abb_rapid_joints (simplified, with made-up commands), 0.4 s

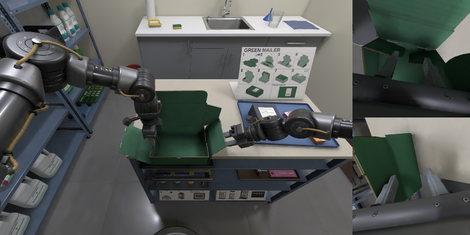R joints 77 55 -107 106 -22 12 -38, 494 -195 956, 14 75 -64, -1 -65 -76, 58. L joints 98 10 -118 96 -63 4 84, 512 99 960, 1 0 -100, 100 -2 1, 51. Torso joints 827. Base. Head 0 48. Camera 126 -2 1521, 67 0 -74, 0 -100 0
T_ROB_R: MoveAbsJ [76.7,55.3,-107.2,106.2,-22.2,12.3,-38.1], v10, fine, tool0;
T_ROB_R: g_MoveTo 57.8;
T_ROB_L: MoveAbsJ [97.6,10.4,-118.1,95.5,-62.7,4.5,83.6], v10, fine, tool0;
T_ROB_L: g_MoveTo 51.5;
Set_torso [826.9];
Set_base [0.0,0.0,0.0];
Set_head [-0.1,48.1];

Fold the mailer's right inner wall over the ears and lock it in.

T_ROB_R: MoveAbsJ [80.0,48.5,-107.8,114.4,-25.2,-9.4,-30.1], v150, fine, tool0;
T_ROB_R: g_MoveTo 58.7;
T_ROB_L: MoveAbsJ [96.7,10.1,-118.7,94.3,-62.3,4.8,82.6], v20, fine, tool0;
T_ROB_L: g_MoveTo 52.1;
Set_torso [825.7];
